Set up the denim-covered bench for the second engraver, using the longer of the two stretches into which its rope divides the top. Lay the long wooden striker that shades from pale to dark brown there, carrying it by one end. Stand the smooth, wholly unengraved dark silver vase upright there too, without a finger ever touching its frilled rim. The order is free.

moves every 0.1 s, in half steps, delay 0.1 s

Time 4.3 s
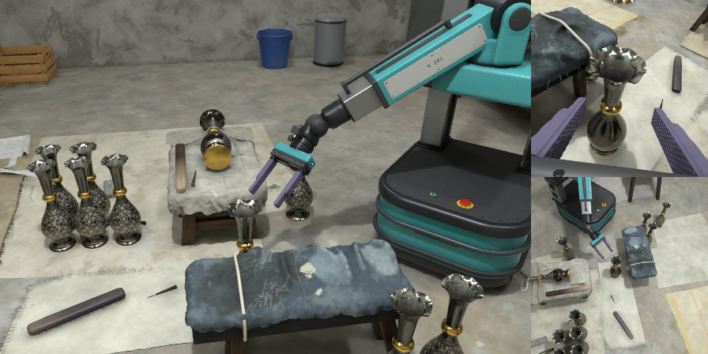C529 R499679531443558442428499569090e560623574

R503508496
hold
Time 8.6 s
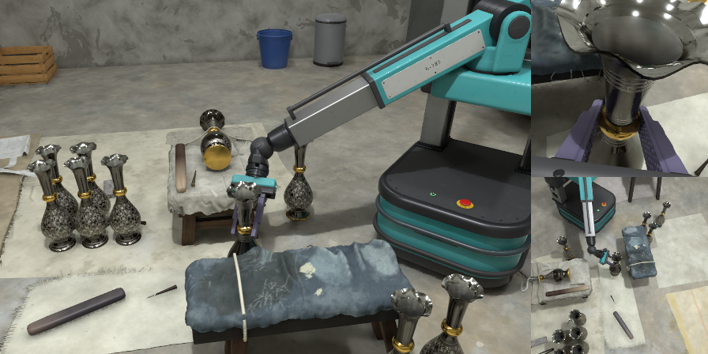C529 R485692510482560422403500523047e520638567

R500438500
R500466500
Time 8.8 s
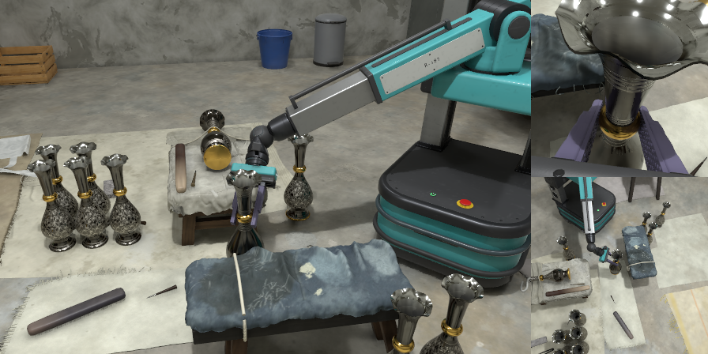C529 R485681510482560422403500523047e520628567

hold
hold
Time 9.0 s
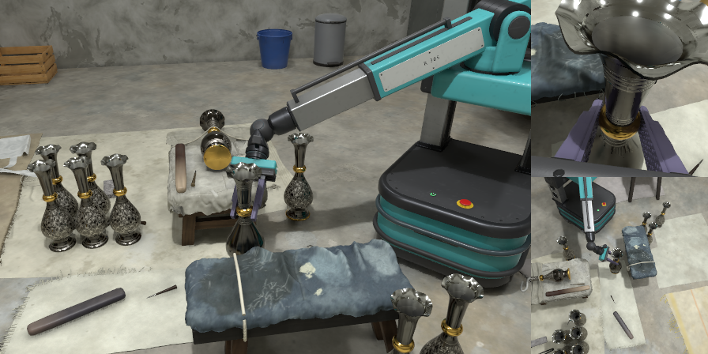C529 R485679510482560422403500523047e521627567

hold
hold
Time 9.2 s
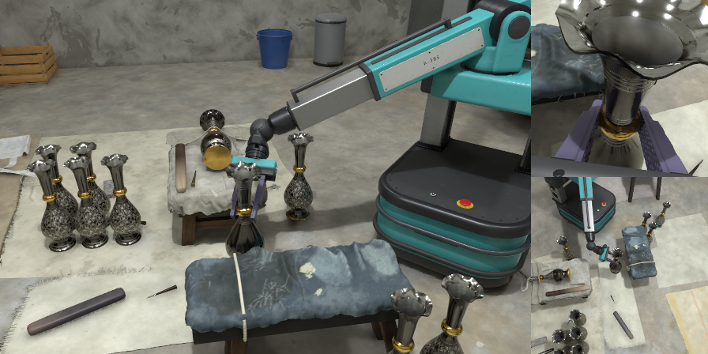C529 R485679510482559422403500523047e520627567

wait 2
R498476502
R494452501
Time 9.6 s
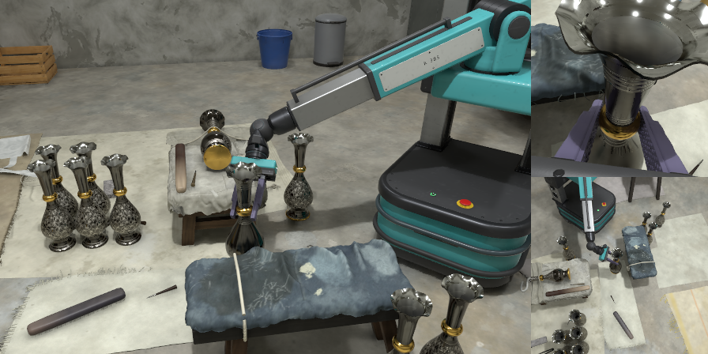C529 R485679510482560422403500523047e520626567

R492424501
R492406499
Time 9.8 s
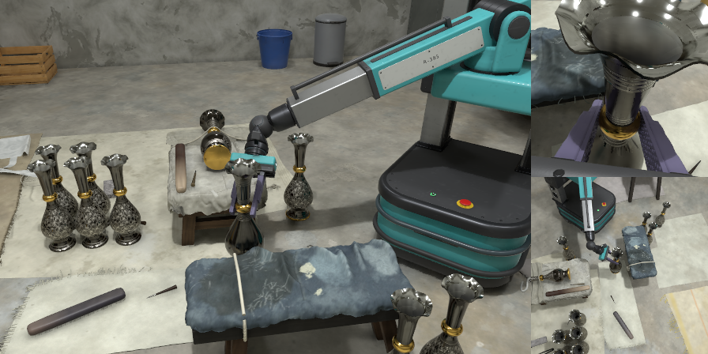C529 R484673510482560422403500523047e520619567

R494390499
R494384497
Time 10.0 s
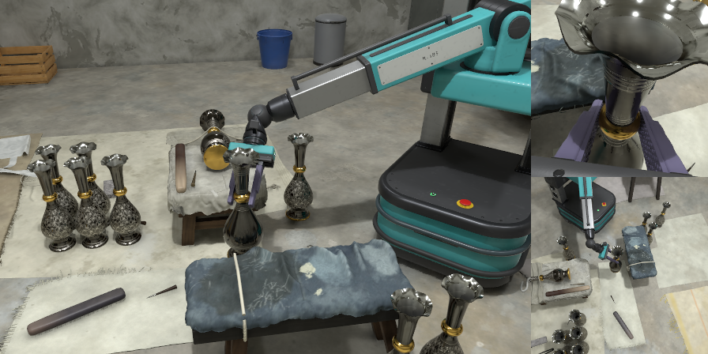C529 R483663510482560422403500523047e520610567

R499380492
R502382484
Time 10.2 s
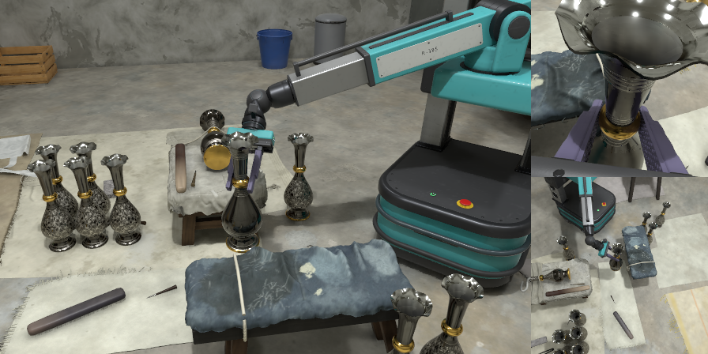C529 R483651510482560422403500523047e520599567

R509388467
R512398449
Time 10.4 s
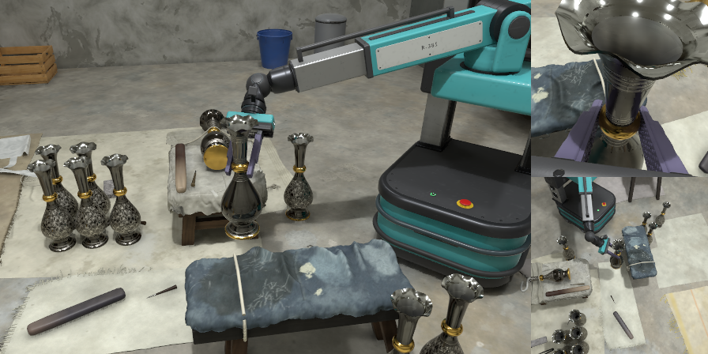C529 R483639508482560422403500523047e521589564

R516418424
R517442405
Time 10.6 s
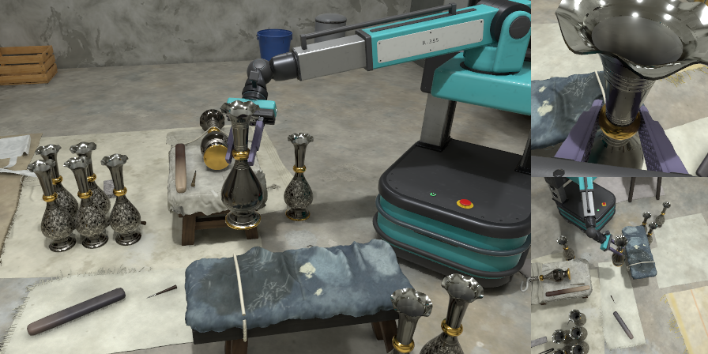C529 R485631504482560422403500523047e522585562

R521470392
R524486388
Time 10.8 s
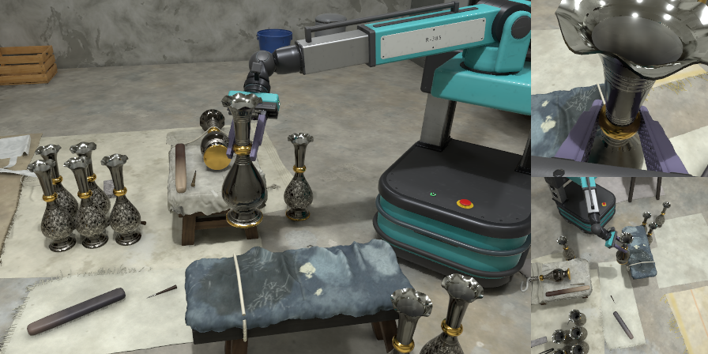C529 R487624491482560422403500523047e524579549

R526494387
R530498387
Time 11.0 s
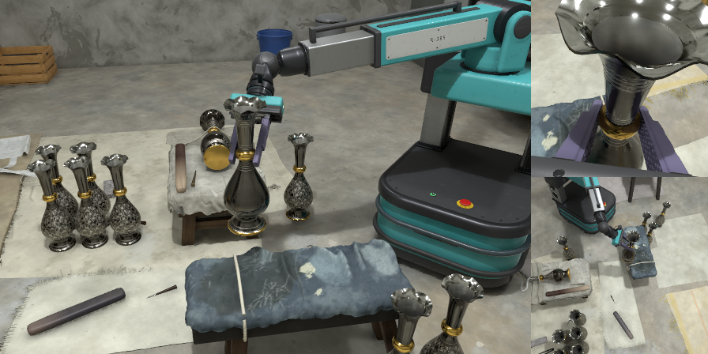C529 R489623479481560422403500523047e527579538

R533504390
R537512394
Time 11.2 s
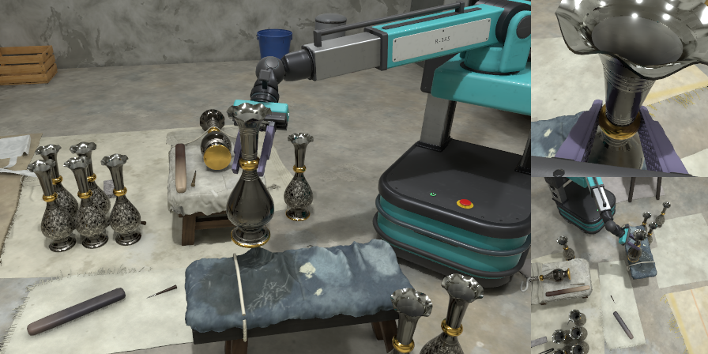C529 R492624470481560422403500523047e528579533

R537524405
R533536418500498500500
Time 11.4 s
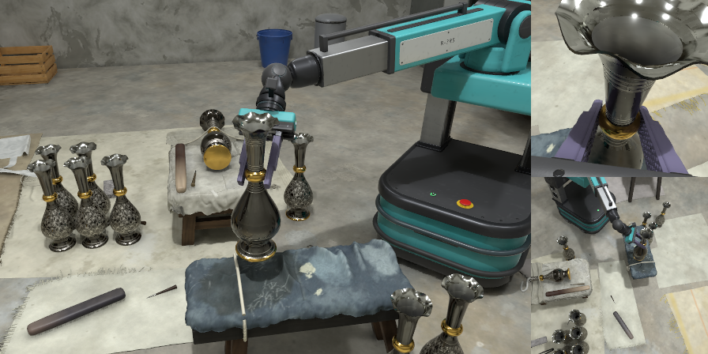C529 R495625459481560422403500523047e531580524

R525546441
R518548464
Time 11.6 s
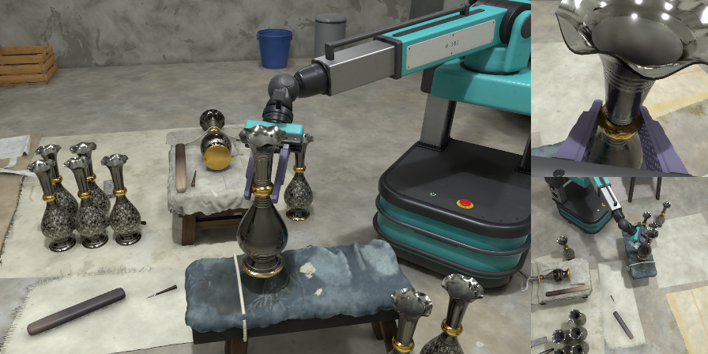C529 R500630448482560422403500522047e535586513

R510542485
R505530495
